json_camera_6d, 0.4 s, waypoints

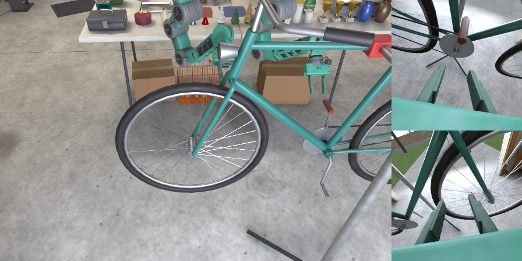R 138 -213 1282, 5 92 -39, -100 4 -4, 50. L 573 -174 1423, 4 100 -7, -100 4 -4, 48. Base. Camera 1700, 0 -73 -69
{"right": {"position": [0.138, -0.213, 1.282], "rotation": [0.019, -0.393, -0.919, -0.998, 0.040, -0.038], "gripper": 0.050}, "left": {"position": [0.573, -0.174, 1.423], "rotation": [0.035, -0.068, -0.997, -0.999, 0.039, -0.038], "gripper": 0.048}, "base": [0.000, 0.000, 0.000]}

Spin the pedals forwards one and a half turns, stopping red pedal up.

{"right": {"position": [0.138, -0.213, 1.281], "rotation": [0.019, -0.394, -0.919, -0.998, 0.040, -0.038], "gripper": 0.050}, "left": {"position": [0.572, -0.193, 1.436], "rotation": [0.034, -0.064, -0.997, -0.999, 0.037, -0.037], "gripper": 0.048}, "base": [0.000, 0.000, 0.000]}
